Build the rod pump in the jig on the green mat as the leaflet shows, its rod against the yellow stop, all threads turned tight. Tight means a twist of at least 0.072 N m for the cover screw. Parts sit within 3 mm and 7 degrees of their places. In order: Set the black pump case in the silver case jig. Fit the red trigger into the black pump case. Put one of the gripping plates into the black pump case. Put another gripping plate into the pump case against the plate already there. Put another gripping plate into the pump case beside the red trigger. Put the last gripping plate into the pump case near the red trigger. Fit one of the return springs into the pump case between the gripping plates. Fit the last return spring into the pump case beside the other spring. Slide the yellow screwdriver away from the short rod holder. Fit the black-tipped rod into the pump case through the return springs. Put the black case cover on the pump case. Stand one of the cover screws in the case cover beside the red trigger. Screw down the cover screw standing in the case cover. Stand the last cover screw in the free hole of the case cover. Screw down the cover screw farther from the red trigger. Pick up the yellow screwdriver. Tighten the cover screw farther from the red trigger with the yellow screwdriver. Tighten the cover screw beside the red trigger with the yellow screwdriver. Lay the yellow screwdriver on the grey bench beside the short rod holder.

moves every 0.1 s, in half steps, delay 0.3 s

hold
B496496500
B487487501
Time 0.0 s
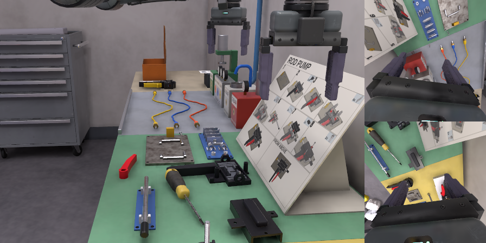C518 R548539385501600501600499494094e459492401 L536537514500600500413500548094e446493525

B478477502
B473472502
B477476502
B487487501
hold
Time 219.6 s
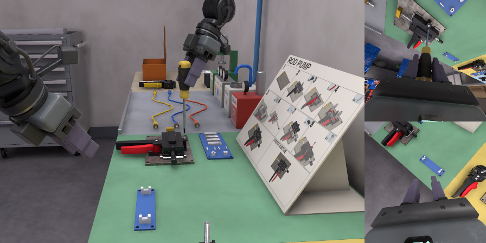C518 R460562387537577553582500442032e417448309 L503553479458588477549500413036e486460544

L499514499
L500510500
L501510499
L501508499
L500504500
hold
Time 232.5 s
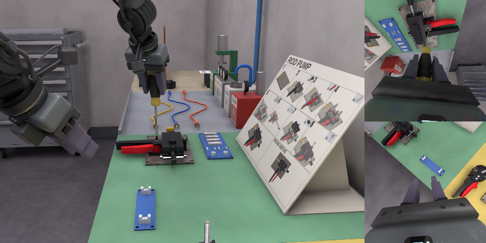C518 R460562387537577553582500442032e417448309 L484556474513588546404499529035e486440489

L500500500500518500500
L500500500500530500500e503502506
L500500500500534500500e504512510
L501500501500534500500
L501500501500534500500
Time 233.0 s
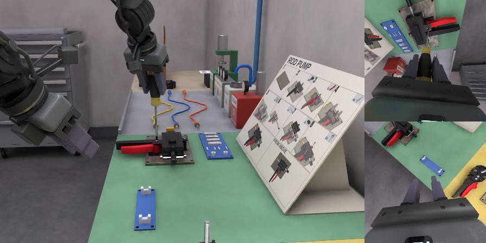C518 R460562387537577553582500442032e417448309 L484556474518588544408499539035e486440489

L503500500501532501500
L501500499501522501500
hold
hold
L500500500500518500500e504510510
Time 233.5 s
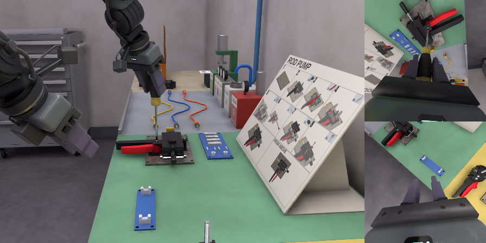C518 R460562387537577553582500442032e417448309 L484556474527588539420499560035e486440489

L500500500500532500500e508514518
L500500500500536500500
L501500499501536501500
L501500499501536501500
L500500500500534500500
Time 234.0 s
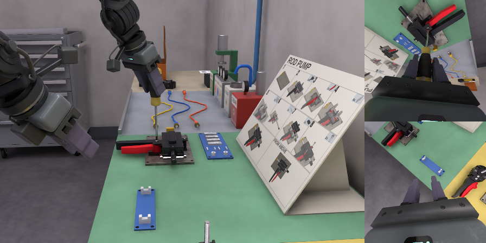C518 R460562387537577553582500442032e417448309 L484556475534588533431499572035e487441492

L500500500500522500500
hold
hold
L500500500500508500500
hold
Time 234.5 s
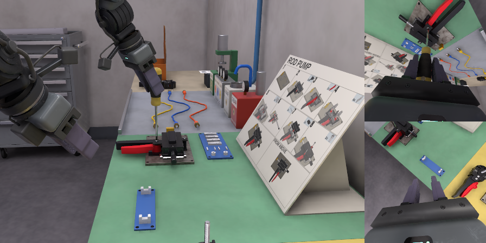C518 R460562387537577553582500442032e417448309 L484556474539588527445499584035e487440492

hold
L500494500500494500500
L500488500500484500500
L500484500500480500500
L501484501500476500500
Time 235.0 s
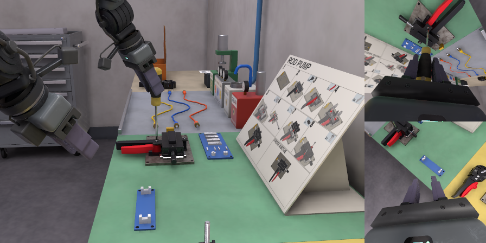C518 R460562387537577553582500442032e417448309 L484556474539588527444499583035e487439492

L502486504500462500500
L499492507500448500500
L497494506500440500500
L497494506500438500500e502504504
L497496506500436500500e500494503
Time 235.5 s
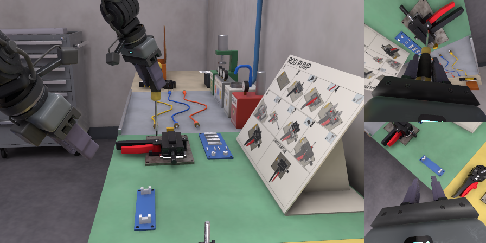C518 R460562387537577553582500442032e417448309 L484553475528588538421499561036e487439494

L499496504500436500500e500498506
L497494503500436500500e499490504
L497494503500436500500
L497494500500438500500
L497496500500438500500e509512537
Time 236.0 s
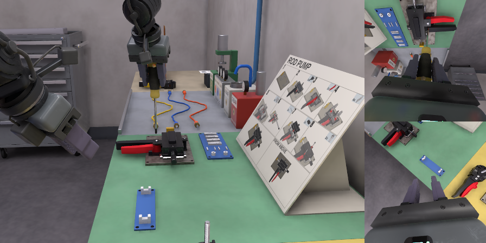C518 R460562387537577553582500442032e417448309 L483551477501588547400499504036e488438495

L497496500500436500500e505498530
L499496499500436500500
L499494499500438500500
L499494499500438500500
L500496497500438500500
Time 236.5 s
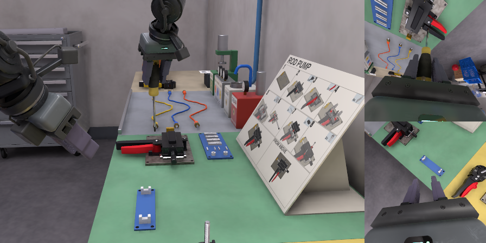C518 R460562387537577553582500442032e417448309 L482550477474588539416499446036e490440504

L501496496500436500500e502516562
L501494496500436500500
L501494496500438500500
L501496496500438500500
L504496496500438500500
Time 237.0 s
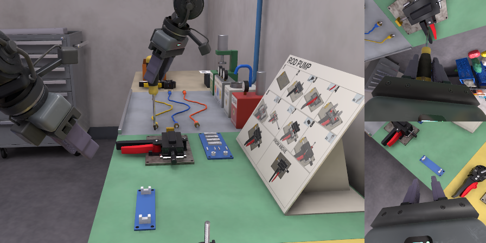C518 R460562387537577553582500442032e417448309 L482548476456588517462499407036e491445521

L506498494499440501500
L506502494499446501500
L503516497500466500500
L501528499500486500500
L501522499
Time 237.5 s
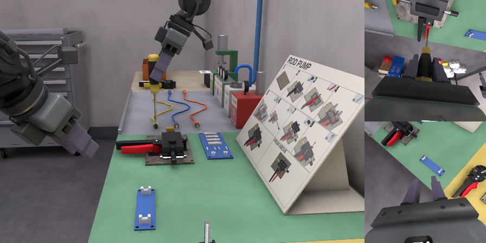C518 R460562387537577553582500442032e417448309 L483548474453588490519499402036e487453541

L500512500500498500500
hold
hold
hold
hold
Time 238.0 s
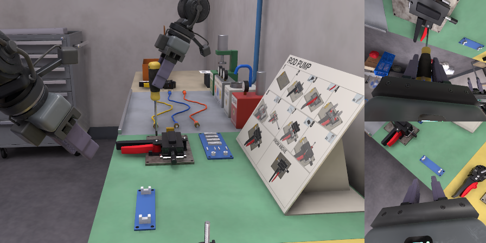C518 R460562387537577553582500442032e417448309 L483553474454588487526499403036e487456543

hold
L500506500501500499500
L501512499
L500514497
L500512500
L500510500
L500508500
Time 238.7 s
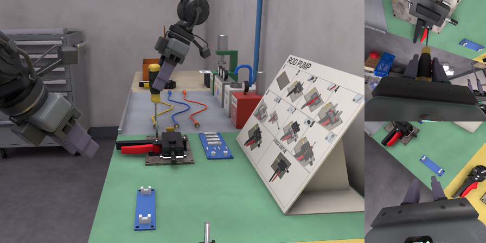C518 R460562387537577553582500442032e417448309 L484555474455588487526499403036e487457542

L500506500
hold
hold
hold
L500502500500514497500
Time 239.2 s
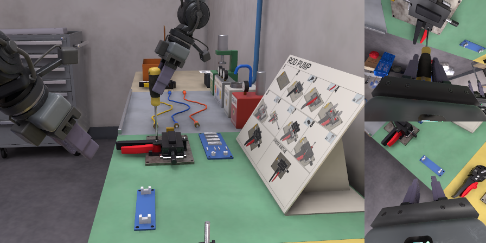C518 R460562387537577553582500442032e417448309 L484556474454588488526500403036e487458541

L500502500499530499500
L500502500499534499500e516478454
Re496500499 L500502500500534497500
L500502500500536497500
L500502500500534500500
L500502500500534500500
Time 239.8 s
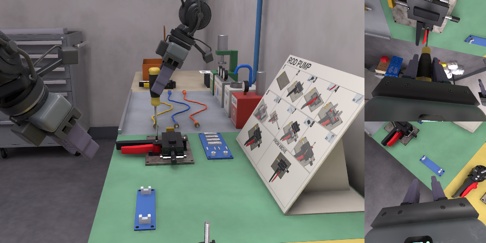C518 R460562387537577553582500443032e418448309 L483556474453588497505499400036e489455532

L500502500499534499500
L500502500499534499500
L500502500500534500500
L500502500500534500500
L500502500499534499500
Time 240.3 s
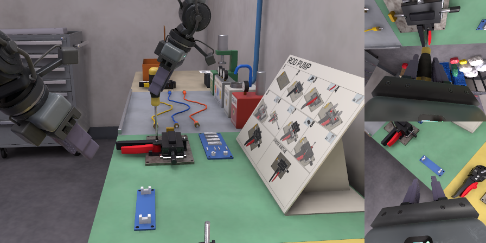C518 R460562387537577553582500442032e417448309 L484556474454588512473499404036e491451521

L499502501499534499500
L500502500499536499500
L500502500500536500500
L500502500500532500500
L500502500499518499500
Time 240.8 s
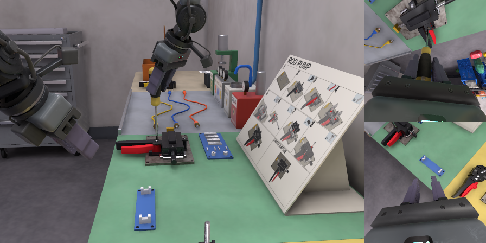C518 R460562387537577553582500442032e417448309 L484556474461588526443499418036e491448510

L500502500499506499500
L500502500
hold
L499502499501502499500
L500502500500514500500
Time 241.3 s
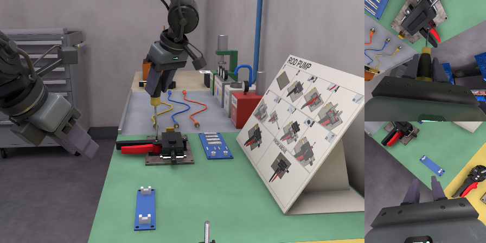C518 R460562387537577553582500442032e417448309 L484556474466588533429499430036e490447506

L500502500500526500500
L500502500499532499500
L500500500500532500500
L500500500500520500500
hold
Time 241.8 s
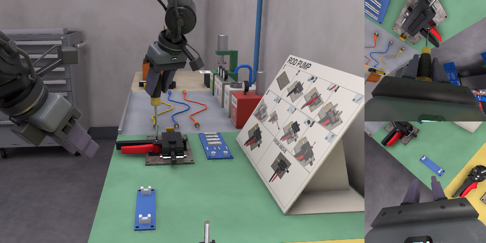C518 R460562387537577553582500442032e417448309 L484556474471588537420499440036e490445501

hold
L500500500500508500500
Le498490490
L500496500500498500500
L500490500500488500500
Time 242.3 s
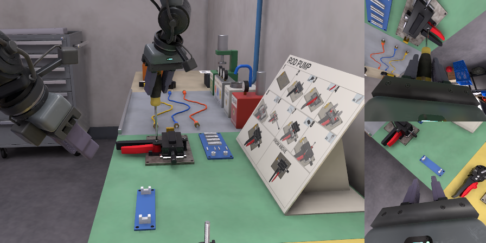C518 R460562387537577553582500442032e417448309 L484556474475588539415499448035e489445500

L503482500500484500500
L507480504500478500500
L513484507500462500500
L520490508500446500500
L523492508500438500500
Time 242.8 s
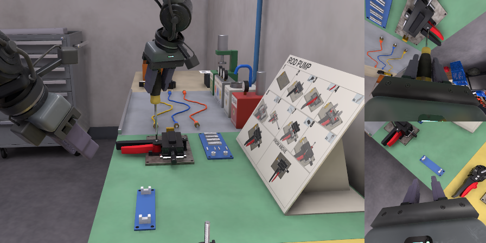C518 R460562387537577553582500442032e417448309 L484554474472588537419499441036e490443503

L526490508500436500500
L526490508500436500500
L526492508500436500500
L528492508500436500500
L531492508500436500500
